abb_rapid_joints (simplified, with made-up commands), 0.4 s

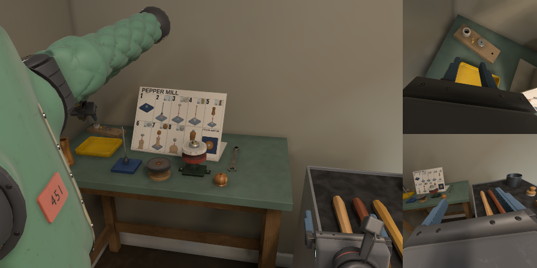R joints 10 14 -17 126 -113 55 -38, 649 16 289, 42 91 -7, 91 -41 8, 110. L joints 107 55 112 98 139 52 -105, 57 1082 135, 14 66 -74, 98 -20 0, 44. Torso joints 833. Base. Camera 273 -435 721, 19 89 -42, 98 -21 -1
T_ROB_R: MoveAbsJ [10.3,14.1,-17.1,126.5,-112.8,55.1,-38.0], v10, fine, tool0;
T_ROB_R: g_MoveTo 110.0;
T_ROB_L: MoveAbsJ [107.0,54.6,112.5,98.4,138.6,51.7,-105.3], v10, fine, tool0;
T_ROB_L: g_MoveTo 44.3;
Set_torso [832.9];
Set_base [0.0,0.0,0.0];

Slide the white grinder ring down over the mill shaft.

T_ROB_R: MoveAbsJ [10.1,14.1,-17.1,126.4,-112.6,55.0,-38.3], v10, fine, tool0;
T_ROB_L: MoveAbsJ [103.9,61.9,119.1,82.7,138.4,41.2,-102.1], v300, fine, tool0;
T_ROB_L: g_MoveTo 47.4;
Set_torso [834.6];
